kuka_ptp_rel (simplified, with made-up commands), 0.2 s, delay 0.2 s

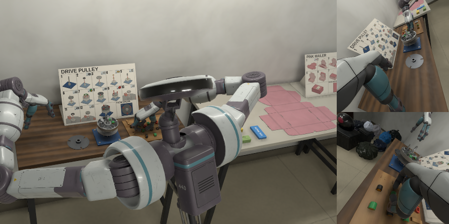R joints 122 72 -115 115 107 -37 -42, 599 -273 19, 1 2 -100, 35 94 2, 8, tips 25 38 133, 26 79 135, 9 54 93. L joints 87 43 -43 88 90 -84 -42, 784 217 152, 0 0 -100, -23 97 0, 119, tips 22 14 152, 30 -129 154, 5 -130 155. Torso joints 422. Camera -622 759 1326, 58 -57 -59, -62 -77 13

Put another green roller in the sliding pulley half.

R: GRIP(0.6)
R: SET_thumb({thumb_x 0.6, thumb_y 1.3, thumb_z 0.0})
R: SET_index({index_x 0.5, index_y -2.3, index_z 0.1})
L: GRIP(118.6)
